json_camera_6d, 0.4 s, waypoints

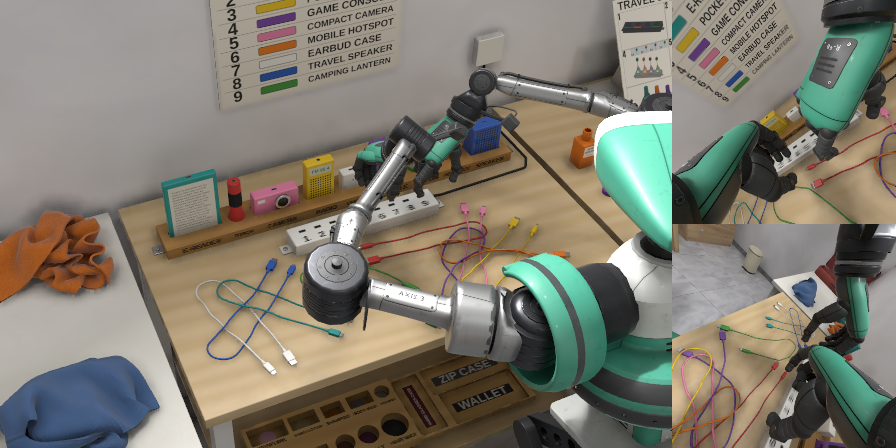R 197 -74 1815, 0 74 68, -82 38 -42, 43, tips 15 7 119, 15 87 120, 6 43 75, -10 40 66, -22 39 60. L 96 -67 1766, -2 74 67, 41 62 -67, 24, tips 15 -28 124, 21 -66 126, 4 -67 125, -12 -67 122, -28 -69 109. Base. Camera 1324, 1 -74 -67
{"right": {"position": [0.197, -0.074, 1.815], "rotation": [0.569, 0.557, -0.604, -0.822, 0.383, -0.422], "gripper": 0.043, "thumb": [0.015, 0.007, 0.119], "index": [0.015, 0.087, 0.120], "middle": [0.006, 0.043, 0.075], "ring": [-0.010, 0.040, 0.066], "little": [-0.022, 0.039, 0.060]}, "left": {"position": [0.096, -0.067, 1.766], "rotation": [0.914, -0.259, 0.312, 0.405, 0.618, -0.674], "gripper": 0.024, "thumb": [0.015, -0.028, 0.124], "index": [0.021, -0.066, 0.126], "middle": [0.004, -0.067, 0.125], "ring": [-0.012, -0.067, 0.122], "little": [-0.028, -0.069, 0.109]}, "base": [0.000, 0.000, 0.000]}

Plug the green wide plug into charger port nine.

{"right": {"position": [0.195, -0.073, 1.815], "rotation": [0.570, 0.557, -0.605, -0.822, 0.385, -0.420], "gripper": 0.043, "thumb": [0.015, 0.007, 0.119], "index": [0.015, 0.087, 0.120], "middle": [0.006, 0.044, 0.074], "ring": [-0.010, 0.040, 0.065], "little": [-0.022, 0.039, 0.060]}, "left": {"position": [0.094, -0.067, 1.765], "rotation": [0.914, -0.261, 0.310, 0.405, 0.618, -0.674], "gripper": 0.024, "thumb": [0.015, -0.027, 0.125], "index": [0.021, -0.066, 0.125], "middle": [0.004, -0.067, 0.125], "ring": [-0.012, -0.068, 0.122], "little": [-0.028, -0.069, 0.109]}, "base": [-0.002, -0.019, 0.000]}
